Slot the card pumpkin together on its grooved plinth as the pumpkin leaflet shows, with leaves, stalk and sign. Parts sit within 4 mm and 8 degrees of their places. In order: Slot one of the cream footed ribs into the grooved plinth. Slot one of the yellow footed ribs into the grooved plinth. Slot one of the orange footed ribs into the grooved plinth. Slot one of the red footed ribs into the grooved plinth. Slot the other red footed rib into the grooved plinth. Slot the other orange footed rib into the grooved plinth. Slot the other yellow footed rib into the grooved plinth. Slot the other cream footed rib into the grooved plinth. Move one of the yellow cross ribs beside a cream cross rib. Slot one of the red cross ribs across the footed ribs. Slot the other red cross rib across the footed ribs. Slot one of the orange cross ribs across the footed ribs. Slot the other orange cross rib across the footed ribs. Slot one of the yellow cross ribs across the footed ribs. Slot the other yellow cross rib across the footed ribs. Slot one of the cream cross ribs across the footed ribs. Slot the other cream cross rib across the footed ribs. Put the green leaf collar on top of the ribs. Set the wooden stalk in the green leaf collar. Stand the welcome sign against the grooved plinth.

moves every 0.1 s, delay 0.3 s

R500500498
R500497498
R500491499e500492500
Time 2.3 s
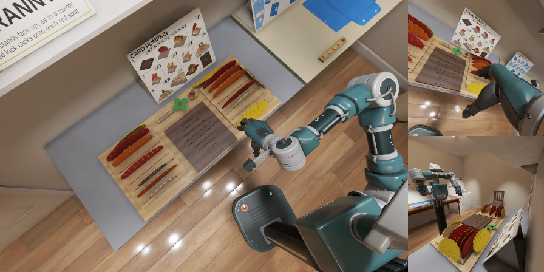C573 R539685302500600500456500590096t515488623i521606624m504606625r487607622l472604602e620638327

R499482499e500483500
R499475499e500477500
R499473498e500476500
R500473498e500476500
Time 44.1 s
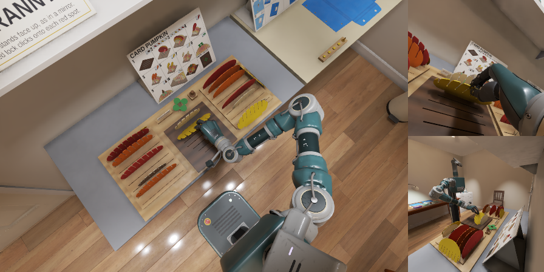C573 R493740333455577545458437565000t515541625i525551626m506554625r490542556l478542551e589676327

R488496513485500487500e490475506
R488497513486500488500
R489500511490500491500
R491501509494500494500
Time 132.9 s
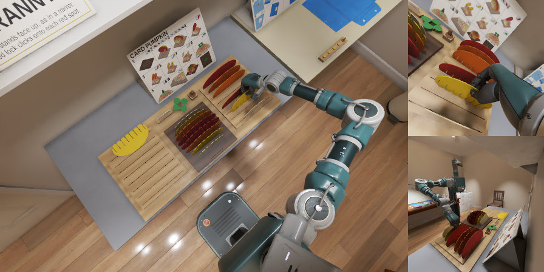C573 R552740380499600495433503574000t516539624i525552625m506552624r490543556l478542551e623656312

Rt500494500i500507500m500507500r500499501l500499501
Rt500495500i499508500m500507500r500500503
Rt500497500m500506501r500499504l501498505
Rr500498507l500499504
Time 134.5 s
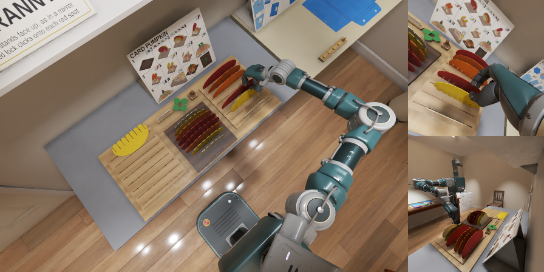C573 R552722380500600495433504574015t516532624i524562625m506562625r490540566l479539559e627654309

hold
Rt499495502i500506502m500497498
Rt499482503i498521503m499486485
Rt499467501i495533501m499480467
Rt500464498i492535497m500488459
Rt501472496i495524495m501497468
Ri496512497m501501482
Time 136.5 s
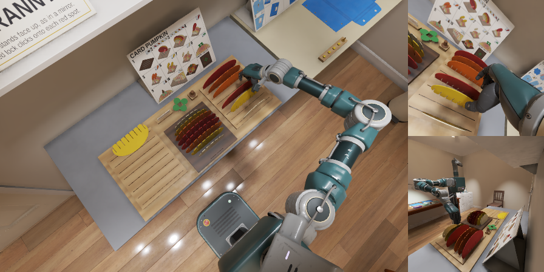C573 R549724383500600497434502575043t515507624i515585625m506544574r490540566l479539560e625654311

R495505503t500509500i500488500
R496505503t500509500i500490500
R496505502501500500500t500510500
R496506501t500502499i500496499
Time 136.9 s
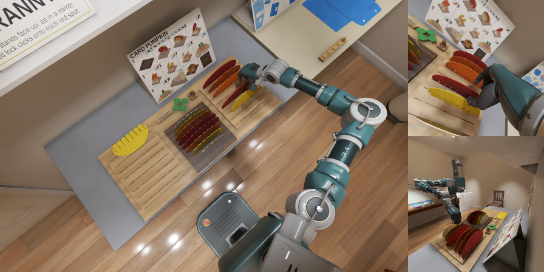C573 R548727385500600498434501575021t515521625i515570626m506543574r490540566l479539560e622655312

R497507501501500500500t500507498i501491498m500500498r500500498l500500499
R498507500t500503500i500499500m500500501r499500500l500499500
R499507499501500500500t500504499i500497499m501500500
R499507498t499498501i499504501m500500501r500500501l500500501
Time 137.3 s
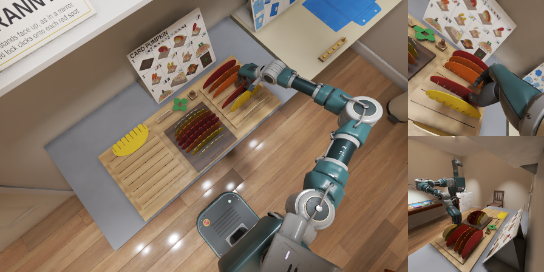C573 R546729386499600499434501575008t515529624i516561625m506543574r490540566l479539559e620655314

Rt499500501
R500501498
Rt500501500
Ri500501500
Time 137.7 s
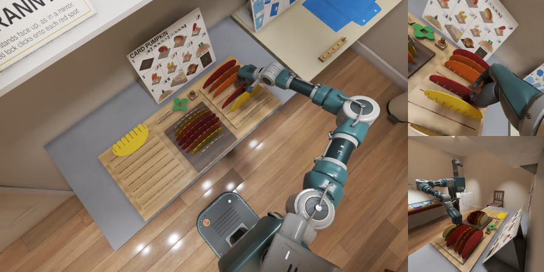C573 R546733387499600500434500575005t515532624i516559625m506543574r490540566l479539560e619656315

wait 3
R498507499t500503500i500498500e495499504
R497515499t500505500i500496500
R498516499
R500512499t500505500i500496500
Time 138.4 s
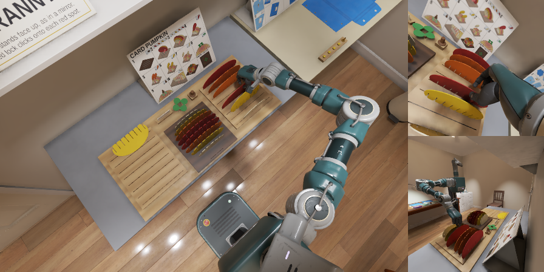C573 R546733387499600500434500575005t515532624i516561625m506544574r490540566l478539560e619656315

R500506498t500504500i500496500
Rt500504500i500496500
Rt500504500i501495500
Rt500502499i500498499
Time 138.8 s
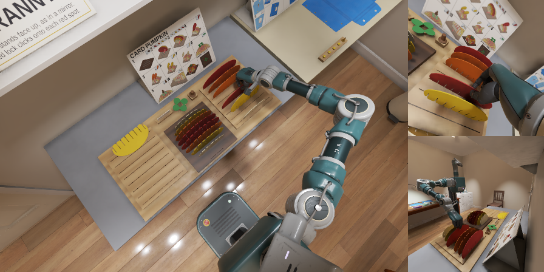C573 R545738387499600500434500575000t515537624i516557625m506544574r490540566l478539560e617657316

R500497498t501505498i501495498m500500498r500500498l500500498
R500490498m500500497r500500497l501500497
R499478499t501507498i501493498m500500497
R497464498m500500497r500500497l501500497
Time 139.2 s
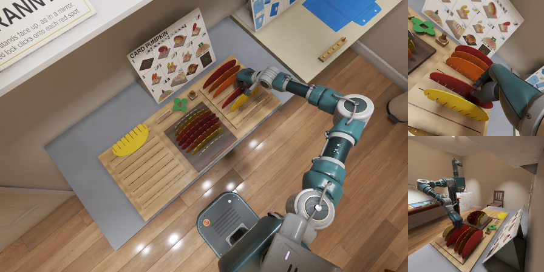C573 R545739387499600500434500575000t515540625i516554626m506543574r490540566l478539560e617657316

R492454498500498500500m500500497r500500497
R483451498500494500500m500500497
R471454498500489500500m500500497r500501498l500501498
R461460498500486500500
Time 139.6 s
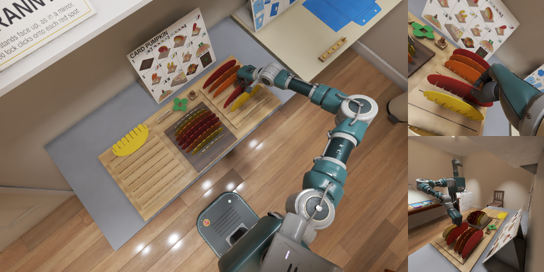C573 R545731387499600500434500575000t515541624i516553626m506544571r490540563l479539557e619656315

R456464498500484501500
R453468496501482501500e470491516
R453471494501481501500e468490516
R454473492501481501500
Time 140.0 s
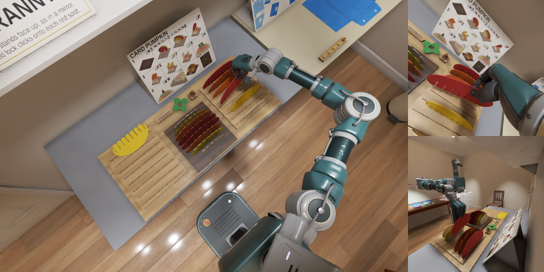C573 R535713387499600500425500566000t515540624i516553626m506544567r490541560l479540554e615653317

R457477489500481501500
R462480485500480501500
R466483481500480502500
R470486478500480502500
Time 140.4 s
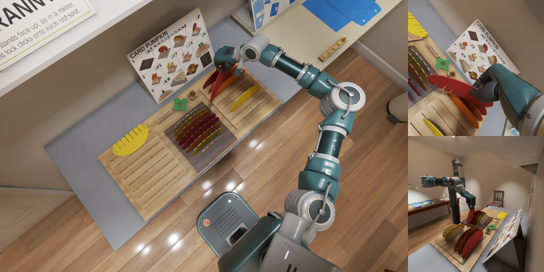C573 R515701385498600501410498544000t515540624i516553626m506544567r490541560l479540554e603649324

R474490475500480501500
R478494470500480501500e485498504
R482497466500481501500
R487500461500481501500
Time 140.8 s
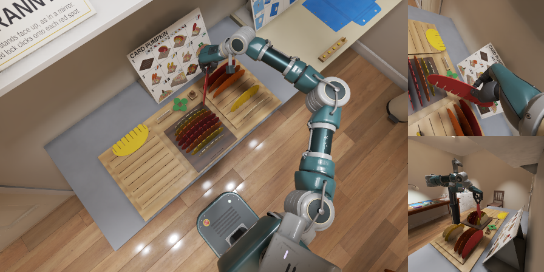C573 R501694379496600500402496517000t515540624i516553626m506544567r490541560l479540554e593649327

R490504458500480501500
R493507455499480501500
R494509452499480501500
R496511449499480501500
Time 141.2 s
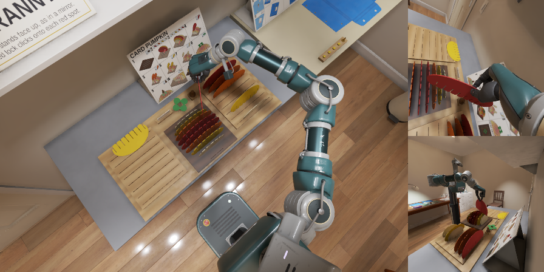C573 R493693365495600499401495489000t515540624i516553626m506544567r490541560l479540554e589649328

R498512448499481501500e503506500
R500513451499482501500e504505499
R500513457499485501500e500505500
R500515472499490500500
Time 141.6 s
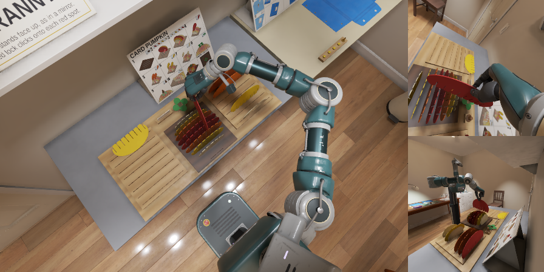C573 R491697347494600497408494461000t515540624i516553626m506544567r490541560l479540554e590652328

R500515487
R501511496500499500500
hold
R500499498
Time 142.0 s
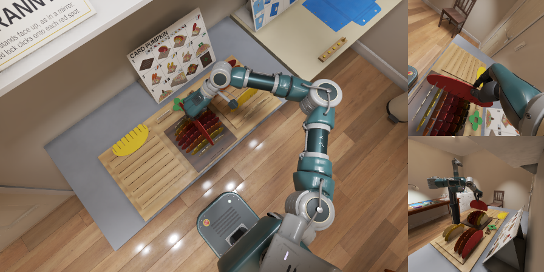C573 R491702330494600495418492443000t515540624i516553626m506544567r490541560l479540554e591654328

hold
hold
hold
hold
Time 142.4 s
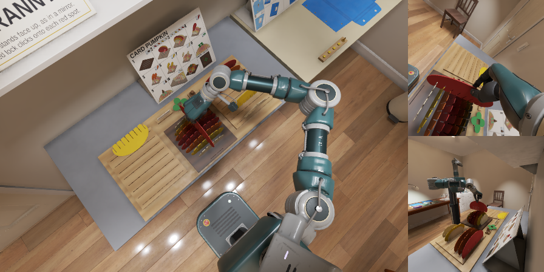C573 R491705329494600495419492442000t515540624i516553626m506544567r490541560l479540554e591655328

hold
R500504499500498500500
R500508500500496500500
R500513500
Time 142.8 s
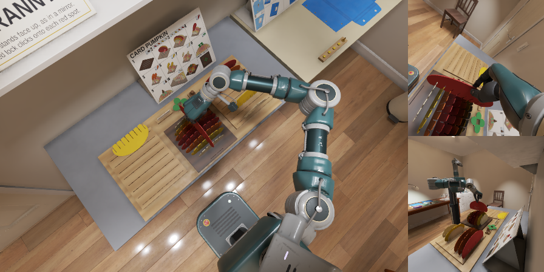C573 R491705329494600495419492442000t515540624i516553626m506544567r490541560l479540554e591655328

R500515499
R501519498
R501521498
R500521499
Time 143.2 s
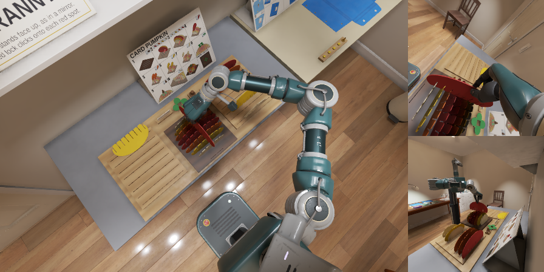C573 R491708330494600495421492439000t515540624i516553626m506544567r490541560l479540554e590656328

R500518499
R500511499
hold
hold
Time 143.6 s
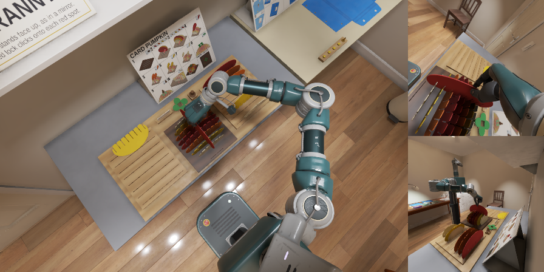C573 R491717330494600494421492439000t515540624i516553626m506544567r490541560l479540554e589660328

hold
hold
R500505499e500499500
R500511499
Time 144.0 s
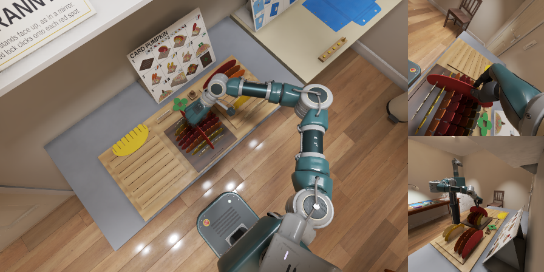C573 R491720330494600495421492439000t515540624i516553626m506544567r490541560l479540554e589661328

R500513499
R500513498
R500513498501500500500
R500514498501500499500
R499516498503500497500
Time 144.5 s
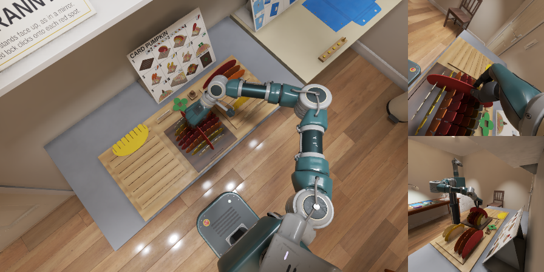C573 R491723330494600494421492440000t515540624i516553626m506544567r490541560l479540554e589662328

R499517497504500496500
R499517497504500496500
R500514497503500496500
R500509498
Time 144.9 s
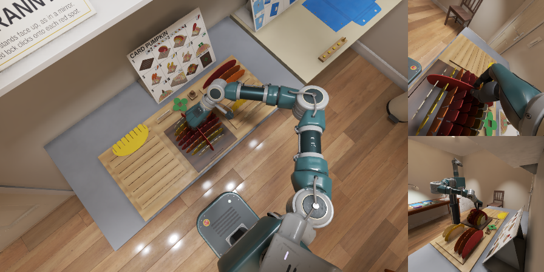C573 R491729330496600496421494439000t515540624i516553626m506544567r490541560l479540554e587664328

hold
hold
hold
hold
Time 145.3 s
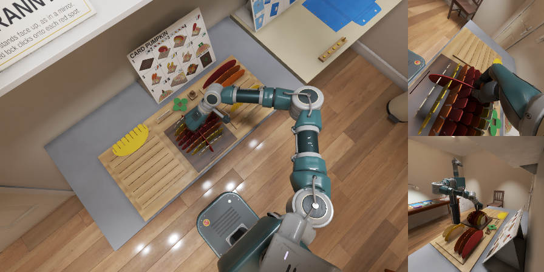C573 R491735330501600500421501439000t515540624i516553626m506544567r490541560l479540554e585665328

Rt500503499i500497499
Rt499500500i500500501
Rt500499500i500501500
Rt500498500i500502500
Rt501498500
Rt500497500i499503500
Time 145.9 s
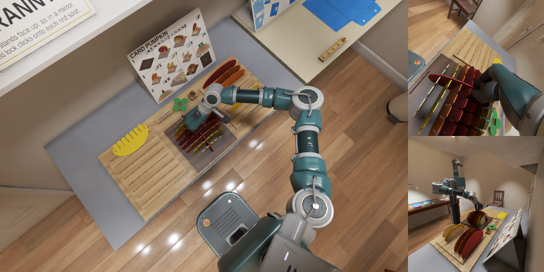C573 R491735330501600500421501439000t515540624i516553626m506544567r490541560l479540554e585665328

Rt500494500i499506500m500500502r500500502l500500502
Rt500495500i499506500m500499504r500499504l500499504
Rm500498504r500499504
Rm500499504r500500504
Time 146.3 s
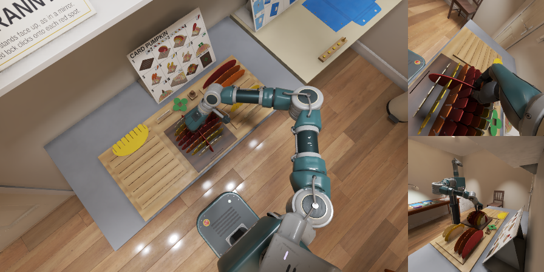C573 R491735330501600500421501439000t515537625i516555626m506544567r490541560l479540554e585665328

Rr500500502l500500502
Rr500500502
R499494499m500501502
R499484499e501491501
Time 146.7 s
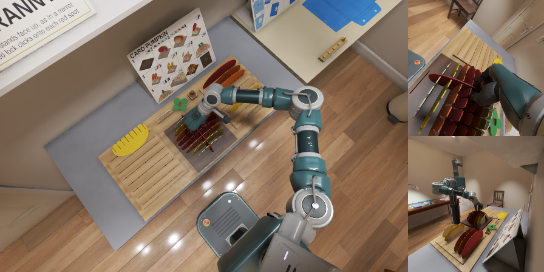C573 R491735330501600500421501439004t515533624i515561626m506542572r491540565l479539558e585665328

R500473504500503500500
R504467513500507499500
R508468523500512499500
R510473532500517500500
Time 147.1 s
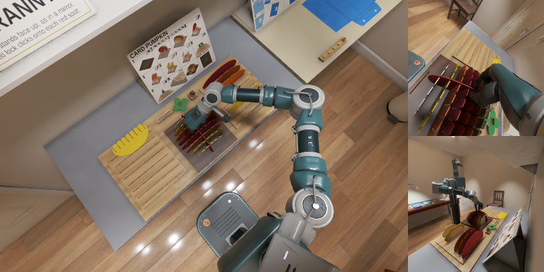C573 R491731330501600500420501439005t515532624i515561626m506543574r491540566l478539559e585664328

R511477537500519500500
R512480539500520500500e511489498
R511481538500520500500
R512483538500520500500
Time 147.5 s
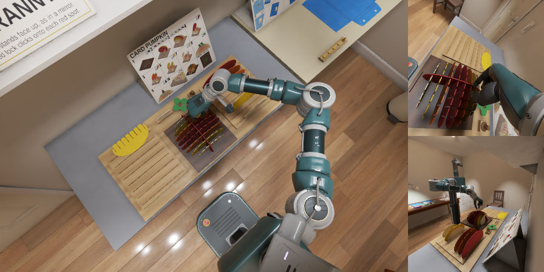C573 R494719341501600500410501456005t515532624i515561626m506543574r491540566l478539559e590659328

R513486539501520500500
R513489539501520500500
R514492539501520500500
R514496539501520500500
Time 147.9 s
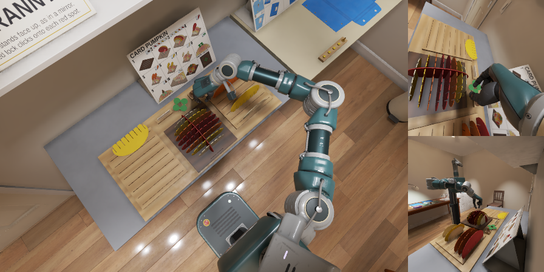C573 R499712357501600499402501483005t515532624i515561626m506543574r491540566l478539559e594655327

R514501539501520500500e498498501
R514505539501520500500e495500501
R515509538501520500500e494501502
R515514537501521500500e493503502
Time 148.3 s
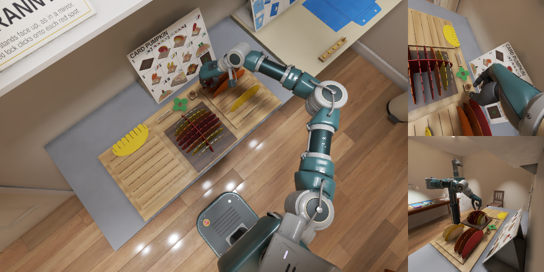C573 R505710374501600499401501511005t515532624i515561626m506543574r491540566l478539559e595654327

R515516537501521500500
R515517537501520500500
R515519536501520500500
R516521536501520500500
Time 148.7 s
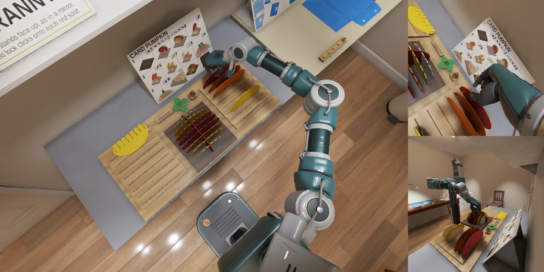C573 R511715391500600499408501539005t515532624i515561626m506543574r491540566l478539559e593654327

R515522533501519500500
R513521530502518500500
R510521522502514500500
R506521512501508499500
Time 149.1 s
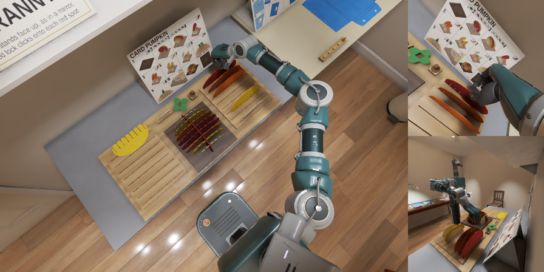C573 R517723407499600499423500564005t515532624i515561626m506543574r491540566l478539559e587657329

R502515503
R500507498
hold
hold
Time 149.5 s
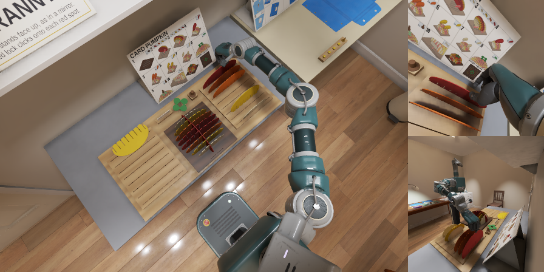C573 R520732416500600499434500576005t515532624i515561626m506543574r491540566l478539559e580662329

hold
hold
R499507497t500505500i501494500
R500514497
R500516497t500505500i501494500e490509499
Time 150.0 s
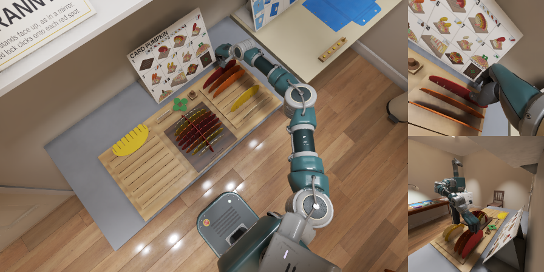C573 R520733415500600500434500575005t515532624i515561626m506543574r491540566l478539559e579663329

R500511497t500505500i501494500
R499505497t500505500i501495500
Rt500505500i500496499
Rt500503498i500495498
